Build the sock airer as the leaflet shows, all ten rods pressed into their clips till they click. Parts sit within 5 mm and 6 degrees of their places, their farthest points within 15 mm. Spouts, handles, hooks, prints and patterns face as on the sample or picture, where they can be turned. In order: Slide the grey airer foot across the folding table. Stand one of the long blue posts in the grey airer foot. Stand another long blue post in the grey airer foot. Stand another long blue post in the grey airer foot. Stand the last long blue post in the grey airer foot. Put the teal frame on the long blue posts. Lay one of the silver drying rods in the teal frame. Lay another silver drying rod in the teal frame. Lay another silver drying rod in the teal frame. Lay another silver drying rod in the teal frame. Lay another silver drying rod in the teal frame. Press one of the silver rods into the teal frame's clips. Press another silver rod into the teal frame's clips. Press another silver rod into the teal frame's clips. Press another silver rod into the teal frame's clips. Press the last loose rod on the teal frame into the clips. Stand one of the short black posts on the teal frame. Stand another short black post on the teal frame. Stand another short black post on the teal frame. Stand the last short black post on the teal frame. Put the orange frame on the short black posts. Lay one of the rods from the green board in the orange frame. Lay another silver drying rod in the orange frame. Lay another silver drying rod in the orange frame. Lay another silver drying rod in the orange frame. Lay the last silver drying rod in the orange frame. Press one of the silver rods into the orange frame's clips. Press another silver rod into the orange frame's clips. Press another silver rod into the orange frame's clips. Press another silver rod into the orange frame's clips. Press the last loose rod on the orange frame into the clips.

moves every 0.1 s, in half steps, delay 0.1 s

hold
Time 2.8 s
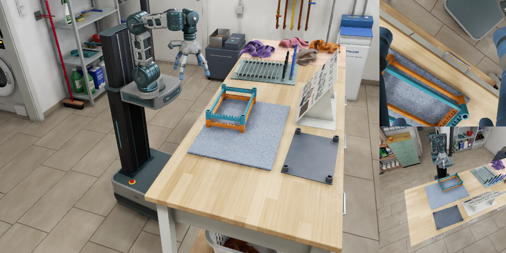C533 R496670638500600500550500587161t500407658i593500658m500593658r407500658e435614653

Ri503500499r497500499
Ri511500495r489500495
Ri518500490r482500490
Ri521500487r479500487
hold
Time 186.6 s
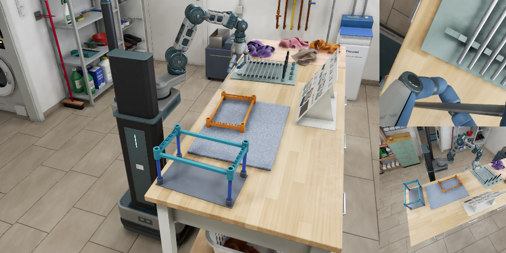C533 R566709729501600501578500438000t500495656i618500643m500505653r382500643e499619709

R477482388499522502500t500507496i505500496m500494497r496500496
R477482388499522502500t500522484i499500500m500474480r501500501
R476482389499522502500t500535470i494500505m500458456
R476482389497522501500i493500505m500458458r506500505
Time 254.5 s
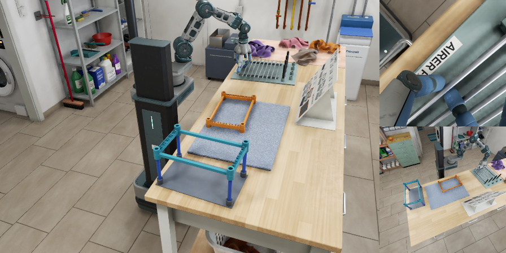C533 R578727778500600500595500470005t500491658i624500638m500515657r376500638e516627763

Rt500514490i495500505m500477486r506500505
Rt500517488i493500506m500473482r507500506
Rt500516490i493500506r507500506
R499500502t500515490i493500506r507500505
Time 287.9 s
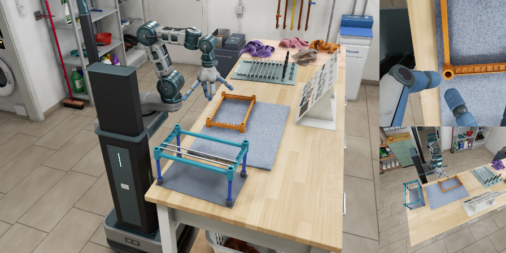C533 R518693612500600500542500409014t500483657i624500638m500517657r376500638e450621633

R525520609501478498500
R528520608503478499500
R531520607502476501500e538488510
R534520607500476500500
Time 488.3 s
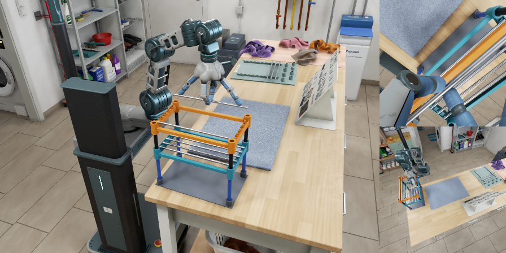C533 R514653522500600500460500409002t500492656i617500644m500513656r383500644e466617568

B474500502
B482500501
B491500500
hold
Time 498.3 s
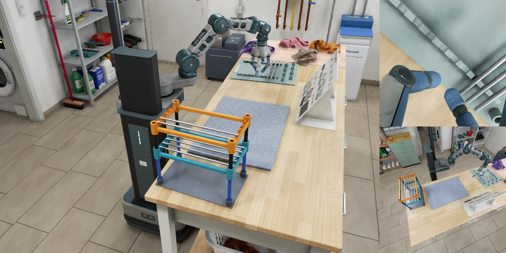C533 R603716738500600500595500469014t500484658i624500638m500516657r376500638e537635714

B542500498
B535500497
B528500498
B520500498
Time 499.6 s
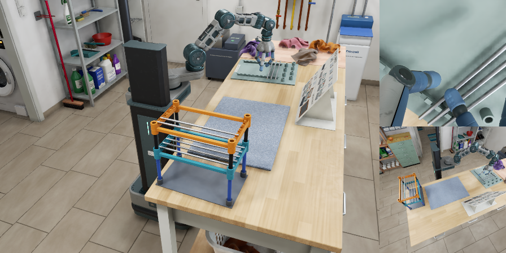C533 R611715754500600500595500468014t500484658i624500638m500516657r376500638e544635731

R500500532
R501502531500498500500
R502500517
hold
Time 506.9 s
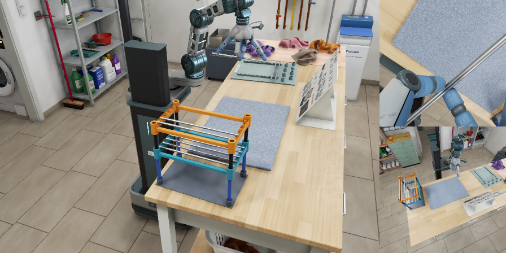C533 R557653631500600500454500411002t500492656i617500644m500513656r383500643e511617678

hold
R500500500 B496500500
B488500500
B479500501
R498500496501500498500 B471500502
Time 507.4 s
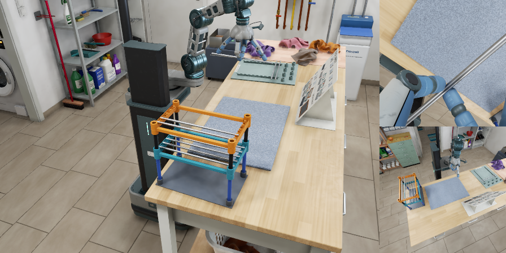C533 R556653628500600500455499411002t500492656i617500644m500513656r383500643e509617673

B464500504
B456500504
B450500505
B444500505
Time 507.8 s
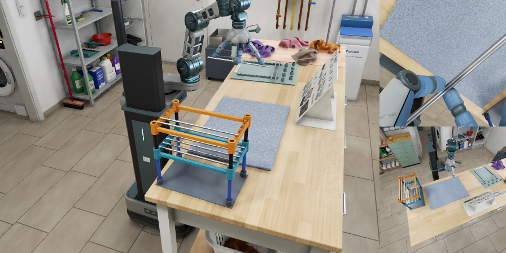C533 R550653613500600500455500411002t500492656i617500644m500513656r383500643e502617657

B439500506
B435499505
B433499506
B431500504
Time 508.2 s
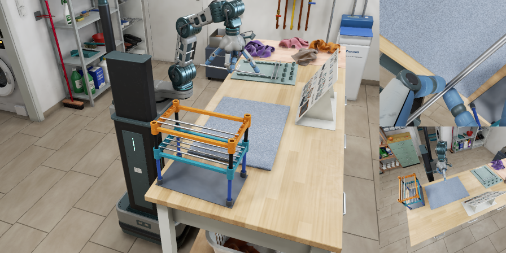C533 R540653590500600500457500410002t500492656i617500644m500513656r383500643e491617632

B430500503
B431500505
R500500500 B432499506
Rt500511494i493500505m500477485 B434499506
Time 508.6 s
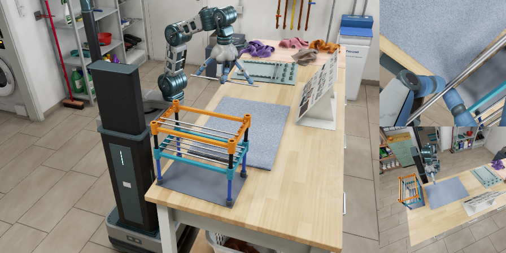C533 R530653562500600500458500409002t500492656i617500644m500513656r383500643e481617605

B438500504
B443500503
B448500504
B453500504
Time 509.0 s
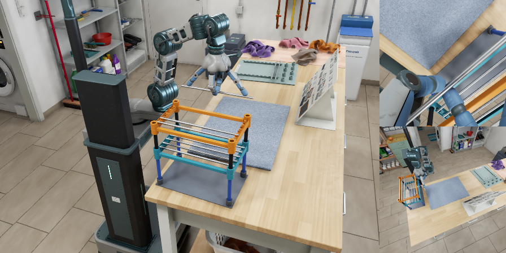C533 R521653539500600500459500409002t500492657i617500644m500513656r383500643e472617581

B460500503
B468500503
B477500502
B485500501
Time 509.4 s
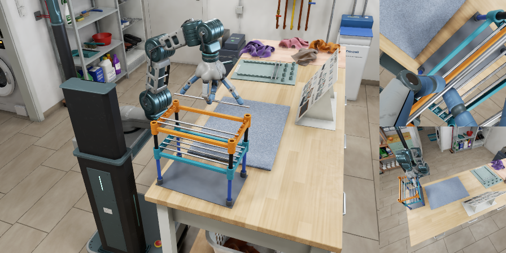C533 R516653525500600500460500408002t500492657i617500644m500513656r383500643e467617568

B493500501
hold
hold
hold
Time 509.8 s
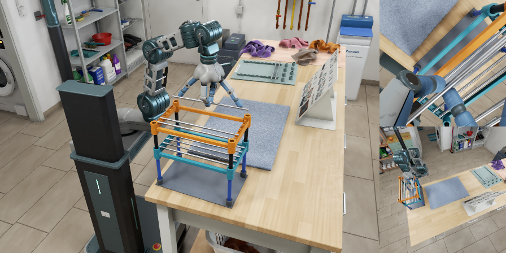C533 R516653523500600500461500408002t500492657i617500644m500513656r383500643e466617567

hold
R492500477
R481502452
R472504424500502500500
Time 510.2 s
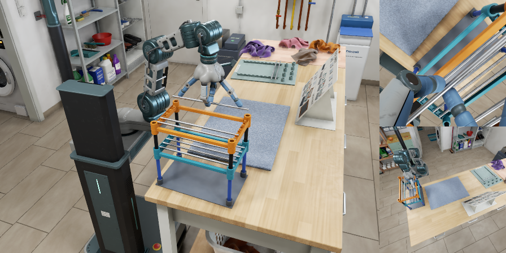C533 R515653520500600500461500408002t500492657i617500644m500513656r383500643e466617564

R468506415
R472514429500502500500
R479520451500502500500
R491514476
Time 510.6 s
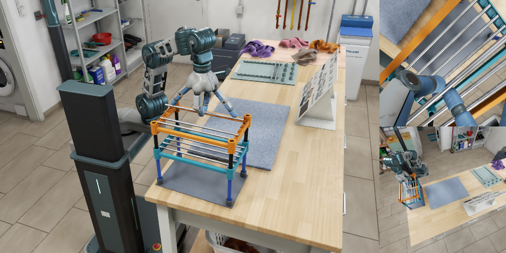C533 R508655504500600501459501409002t500492657i617500644m500513656r383500643e466618555

R499506495
hold
hold
hold
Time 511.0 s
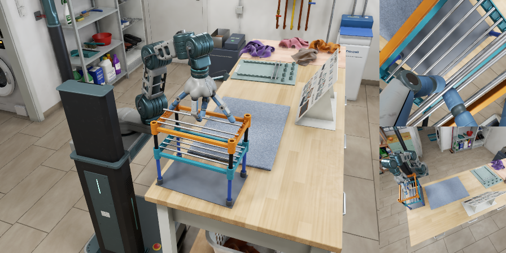C533 R507656503500600500459500409002t500492657i617500644m500513656r383500643e466618555

R501508503
R501518505
R500518504
R500512500
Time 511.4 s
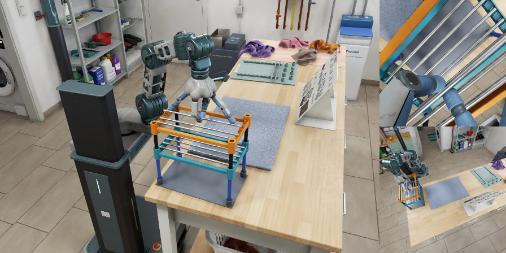C533 R508659503500600500459500409002t500492657i617500644m500513656r383500643e465618557

R500506500
R500502500
hold
hold
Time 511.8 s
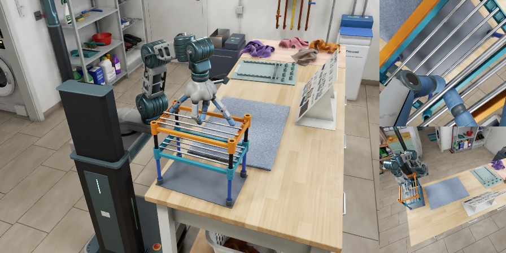C533 R508660503500600500459500409002t500492657i617500644m500513656r383500643e465618557

R500504500t500506497i497500503m500488493r503500503
R500506500t500499500i501500500m500499500r501500500
R500506500t500498500i499500500m500502500r501500500
R500500500t500496500i501500499m500504500r499500499
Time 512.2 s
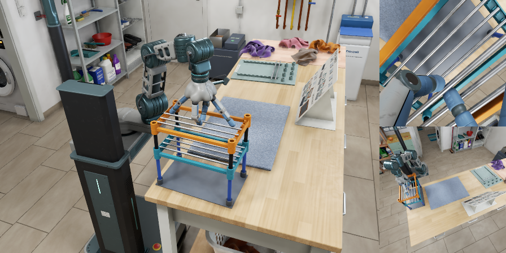C533 R508661503500600500459500409006t500490657i618500644m500515657r382500643e465618557

R500492500t500492500m500505500
R499484502t500492500i504500496m500505500r496500498
R499476502i505500496m500501501r496500497
R500470500m500500501r496500497
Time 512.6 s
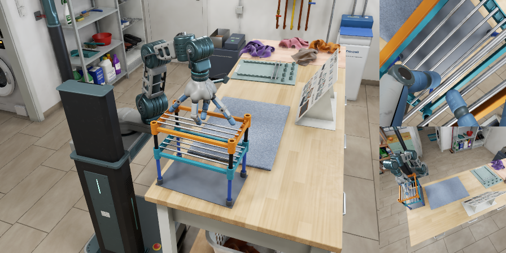C533 R507658503500600500459500409019t500482657i621500641m500519657r379500641e466618556

R500480500i503500497
R500492500r498500498
hold
Rr499500499
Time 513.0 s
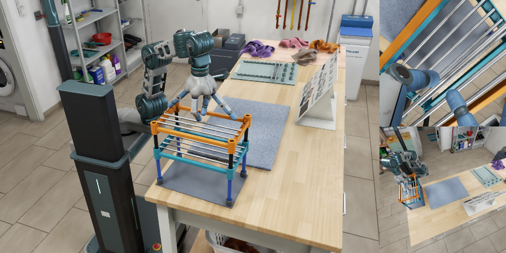C533 R508655503500600500459500409019t500481657i624500638m500519658r376500638e466618555

hold
R504498509500498500500t500501500m500497499
R509492528500492500500t500506497i498500502m500489495r502500502
R519492555500482500500t500502499i500500499m500496498r501500500
R531498580500472500500t500506497i498500502m500489495r503500502
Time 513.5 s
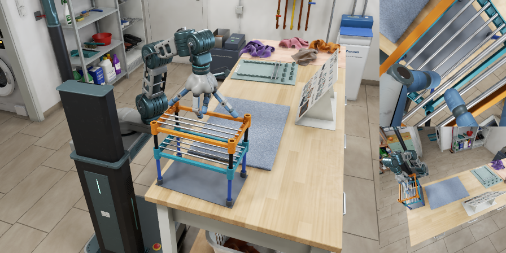C533 R510654509500600500465500406009t500485655i623500639m500512655r377500639e466618559

R537510592500468500500t500498501i501500499m500501501r499500499
R539522598500466500500t500504499i498500502m500493497r501500502
R537530597500466500500t500509496i495500504m500487493r504500504
R535538596500466500500t500498501i501500499m500503502r499500499
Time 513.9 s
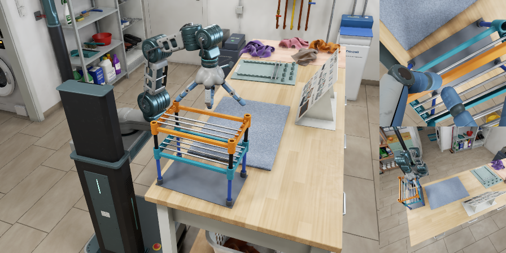C533 R518658529500600500488500401000t500489654i621500641m500506652r379500641e465616572

R534544593500466500500t500494504m500511506e486496545
R535546591500466500500e488496537
R535546591500466500500i502500498m500507503
R536546594500466500500r499500499
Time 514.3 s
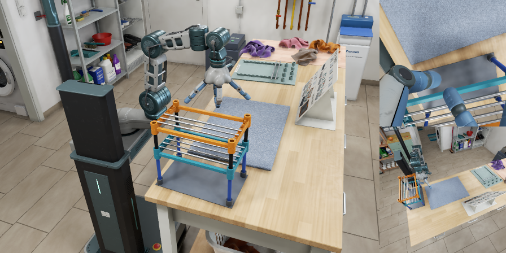C533 R526668548500600500513500401014t500483658i623500639m500516657r377500638e463615580

R536548594500466500500
R535548591500466500500
R534548593500466500500
R534548593501466498500
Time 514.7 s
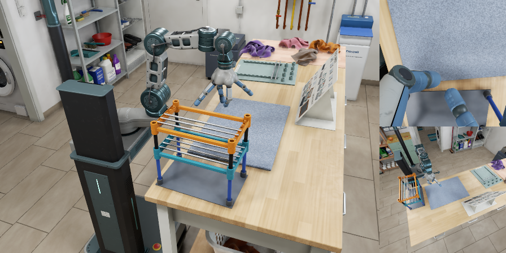C533 R535678567499600500537500407015t500483658i624500638m500517658r376500638e466615587

R535548591501466498500
R535546591501466498500
R535548591500466500500
R534548593500464500500
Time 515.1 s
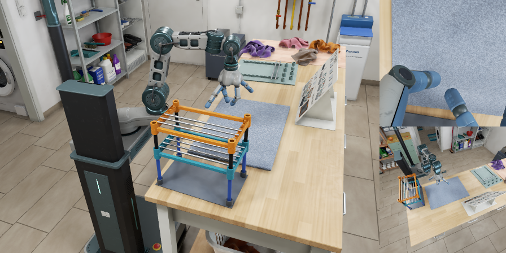C533 R543688587499600500559500420015t500483658i624500638m500517658r376500638e471617593

R535548591501466498500
R535546591501466498500
R535546591501466498500
R536548594501466498500
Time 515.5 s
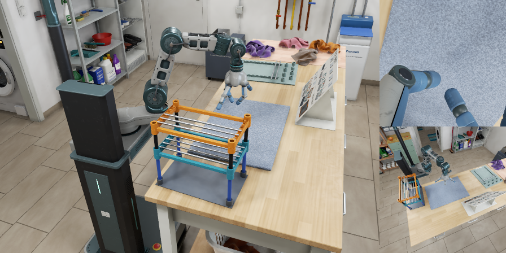C533 R551698606499600500578500437015t500483658i624500638m500517658r376500638e480620600

R537548592501466498500
R535548591501466498500
R534546591501466498500
R533544588501466498500
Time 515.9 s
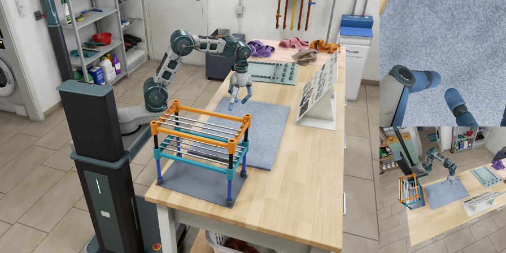C533 R559709625500600500591500458015t500483658i624500638m500517658r376500638e490627609

R530540577501472498500
R524532560500478500500
R514518536501486498500
R505508515501494498500
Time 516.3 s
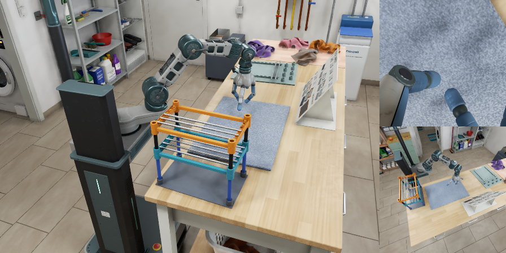C533 R564715638500600500597500474015t500483658i624500638m500517658r376500638e497634616

hold
hold
hold
R500498500 B504500500
B511500500
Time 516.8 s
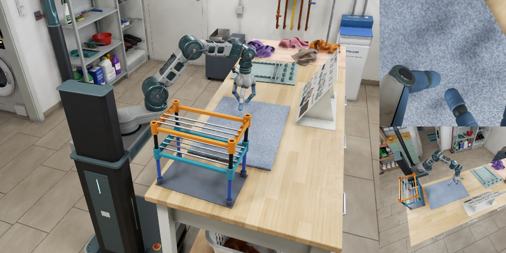C533 R564716638500600500597500475015t500483658i624500638m500517658r376500638e498634617

B519500499
B527500498
B534500497
B541500496
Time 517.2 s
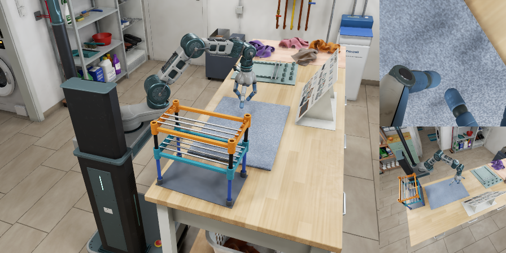C533 R568715647500600500597500475015t500483658i624500638m500517658r376500638e501634627

B547500496
B553500495
B558500495
B563500495
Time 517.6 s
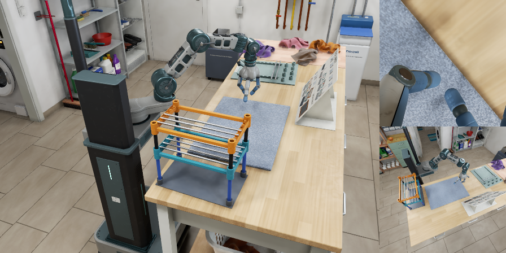C533 R576715665500600500596500473015t500483658i624500638m500517658r376500638e510634647

B566500495
B568499494
B570499494
B571499495
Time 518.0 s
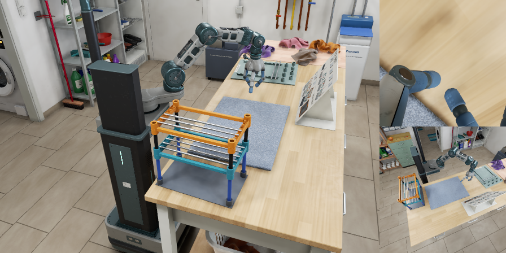C533 R587715689500600500596500472015t500483658i624500638m500517658r376500638e521634673

B570500497
B569500496
B567500495
B565499494
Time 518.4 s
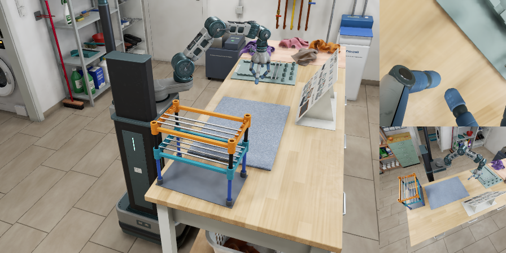C533 R599715716500600500596500471015t500483658i624500638m500517658r376500638e533634701

B561499495
B556500497
B551500498
B546500497
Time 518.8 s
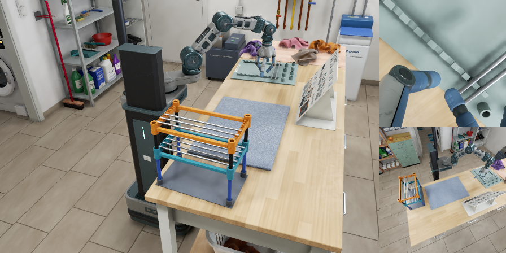C533 R610716738500600500595500469015t500483658i624500638m500517658r376500638e543634723

B539500496
B532500497
B524500498
B516500499
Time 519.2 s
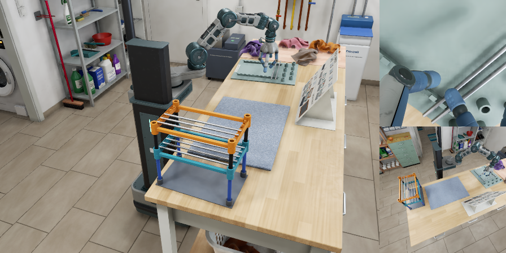C533 R617715752500600500595500468015t500483658i624500638m500517658r376500638e549634735

B509500499
hold
hold
hold
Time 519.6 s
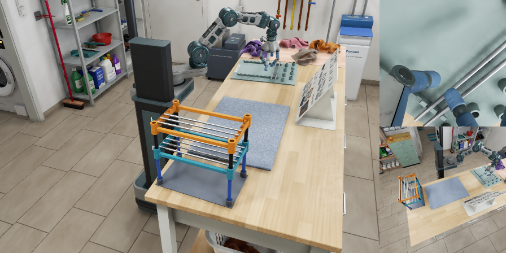C533 R619715754500600500595500468015t500483658i624500638m500517658r376500638e550634737

R496500516500498500500
R492502530500496500500
R492500526
R497500510
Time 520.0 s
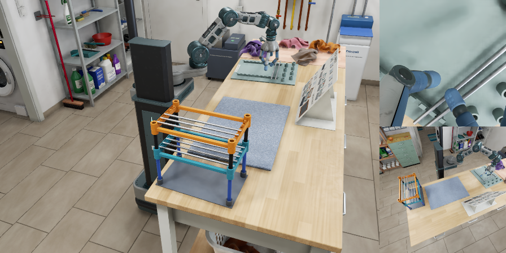C533 R618716758500600500595500470015t500483658i624500638m500517658r376500638e550634739

hold
hold
hold
R520506505
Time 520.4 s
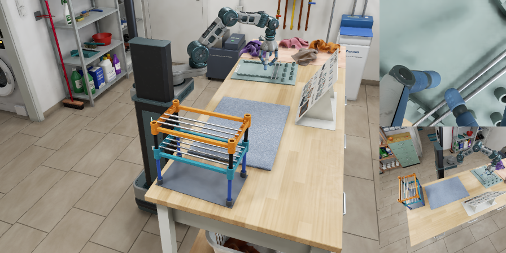C533 R617716758500600500595500470015t500483658i624500638m500517658r376500638e550634739

R541512512
R551518515
R545520514
R529522510
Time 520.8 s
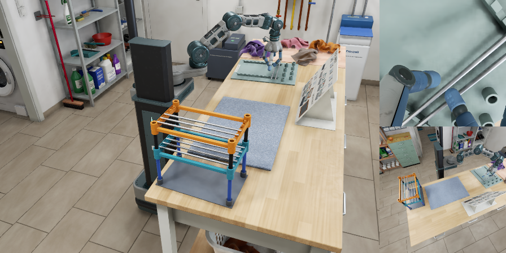C533 R626719761500600500595500470015t500483658i624500638m500517658r376500638e558644742

R513526505
R503526502
R500524500
R500520500
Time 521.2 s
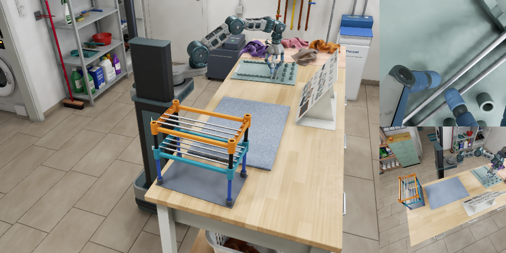C533 R628724761500600500595500470015t500483658i624500638m500517658r376500638e560647742

R497518501
R497510501
hold
hold
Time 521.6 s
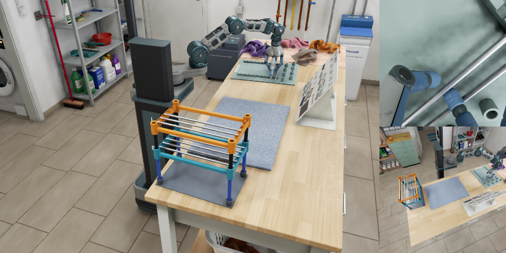C533 R628726762500600500595500470014t500483658i624500638m500515657r376500638e560647742

hold
Rt500506500m500496501
Rm500501501
Rt500506499m500501500
Rt500506500
Rt500505500
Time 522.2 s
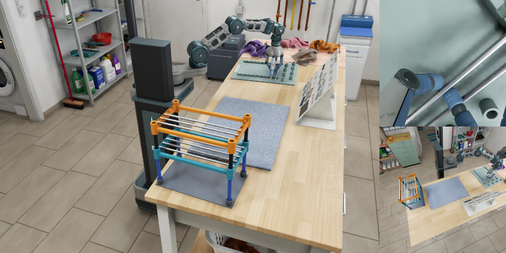C533 R628727762500600500595500470007t500490657i624500638m500515657r376500638e560647742

Rt500504497i498500502m500491496r502500502
Rt500509493i494500505m500482491r505500505
Rt500513490i493500506m500475485r507500506
Ri493500505m500478487r507500506
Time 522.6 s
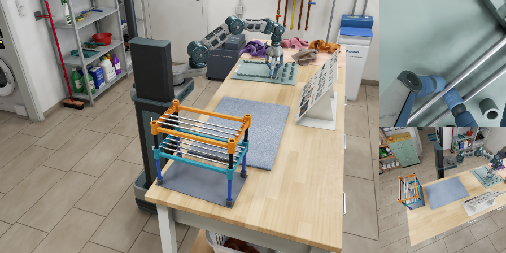C533 R628727762500600500595500470002t500492657i621500641m500513656r379500641e560647742

Ri493500505r507500505
Ri493500505r507500505
Ri493500505r507500505
R500492500
R500478500
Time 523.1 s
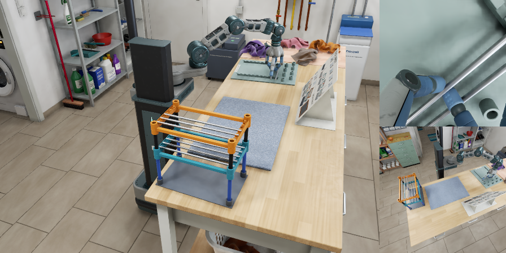C533 R628726762500600500595500470002t500492656i618500643m500513656r382500643e560647742

R496464495500502500500
R490460490500506500500
R479462472500514500500
R463464451500522500500
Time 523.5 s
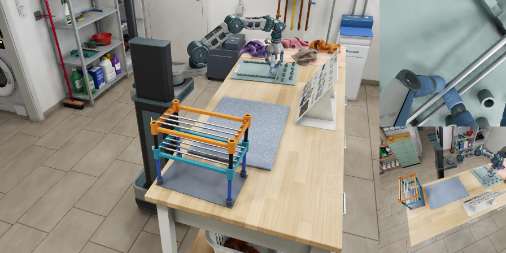C533 R627719760500600500594500467002t500492656i618500643m500513656r382500643e556642741

R449466432500530500500
R440466420500534500500
R437468416499536502500
R437470413501536503500
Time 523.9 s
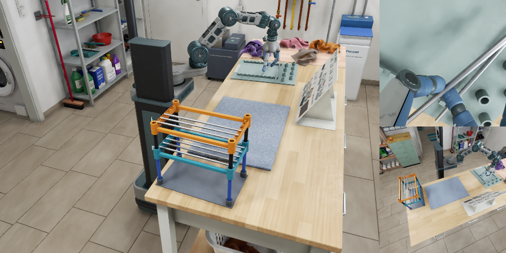C533 R615712746501600500585499447002t500492656i618500643m500513656r382500643e544628733

R437470413501534503500
R437468413499534502500
R438468414499536502500e439468461
R439468413499536502500
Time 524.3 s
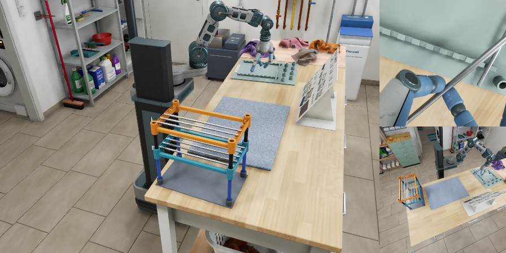C533 R601706728501600500569500427002t500492656i618500643m500513656r382500643e530619725

R441466409499534502500
R442466412499534502500
R443464414501536503500
R447462412501536503500
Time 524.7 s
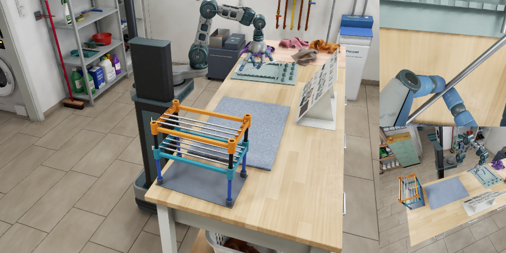C533 R588699710501600500548500412002t500492656i618500643m500513656r382500643e517616720

R449458411499536502500
R454452411499536502500i493500505m500478486r507500505
R458446412499534502500
R465442411499534502500
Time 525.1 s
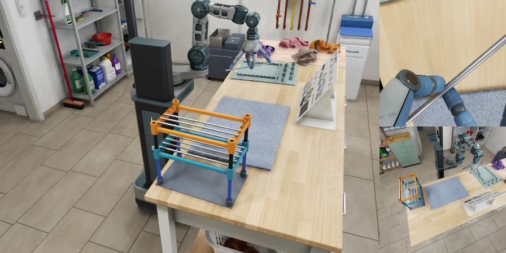C533 R577690692501600501523500403002t500492656i618500643m500513656r382500643e509615716

R469440413499536502500
R472436415499536502500
R476432417499534502500
R479430416499534502500
